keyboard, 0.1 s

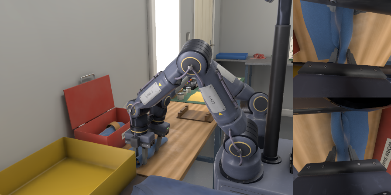R 5 533 1071, -16 98 8, -87 -18 45, 38. L -43 544 971, 0 100 0, 89 0 -46, 27. Camera 560, -1 28 96, 100 4 0

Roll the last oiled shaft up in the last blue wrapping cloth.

R> k1 l3 x9 L> d1 r1 s1
